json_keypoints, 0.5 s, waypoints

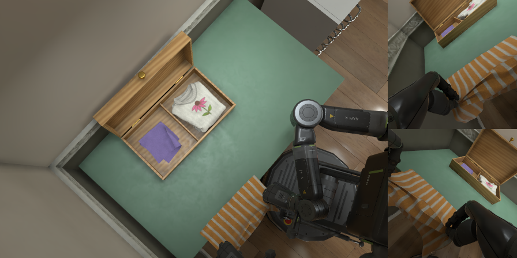R 347 136 840, -5 11 -99, 98 -18 -7, 0, tips 17 36 123, 24 48 125, 6 42 123, -10 43 56, -22 42 51. L 426 352 840, -6 2 -100, -94 34 7, 0, tips 10 -34 125, 23 -44 123, 6 -48 125, -10 -43 56, -22 -41 51. Base. Camera 639 171 2115, 5 -14 -99, -93 -36 0
{"right": {"points": [353.0, 122.1, 959.4, 337.1, 137.4, 841.0, 356.7, 133.7, 839.6], "thumb": [17.4, 36.1, 122.8], "index": [23.9, 47.6, 124.8], "middle": [5.5, 42.4, 123.5], "ring": [-10.0, 43.2, 55.7], "little": [-21.9, 41.9, 50.9]}, "left": {"points": [433.3, 349.8, 960.2, 416.3, 355.6, 841.1, 435.0, 348.7, 839.8], "thumb": [9.9, -34.5, 124.9], "index": [22.6, -43.7, 123.4], "middle": [6.0, -48.2, 124.9], "ring": [-10.5, -43.0, 55.8], "little": [-21.8, -41.4, 50.9]}, "base": [0.0, 0.0, 0.000]}

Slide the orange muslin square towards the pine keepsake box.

{"right": {"points": [346.5, 124.0, 957.6, 329.9, 140.0, 839.4, 349.5, 136.5, 837.9], "thumb": [19.5, 66.9, 107.8], "index": [17.8, 31.2, 116.3], "middle": [4.1, 30.5, 115.4], "ring": [-10.0, 42.8, 55.6], "little": [-21.5, 41.9, 50.8]}, "left": {"points": [426.7, 352.7, 959.1, 408.4, 359.3, 840.3, 427.7, 352.3, 838.7], "thumb": [19.9, -74.3, 104.6], "index": [17.4, -30.1, 116.2], "middle": [4.1, -31.0, 114.4], "ring": [-10.7, -43.3, 55.6], "little": [-20.9, -40.6, 51.6]}, "base": [-0.1, 0.0, 0.000]}
